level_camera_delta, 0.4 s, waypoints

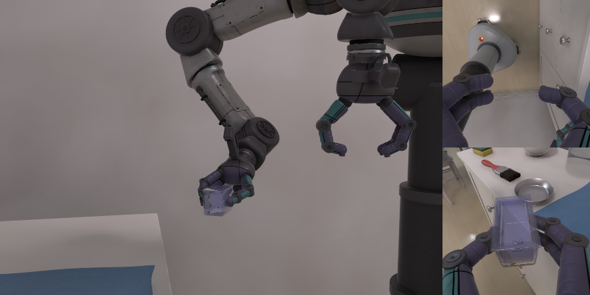R -4 157 668, -35 37 -86, -93 0 38, 22, tips 0 -17 95, 8 16 96, -8 16 96. L 146 75 509, 0 100 0, -100 0 1, 34, tips 0 23 84, 8 -22 85, -8 -22 85. Camera 294, 0 12 99, 100 1 0

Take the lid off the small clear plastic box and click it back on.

R596485414500448500485t500529482i500476489m500476489 L494516506500477500499t500500500i500500500m500500500
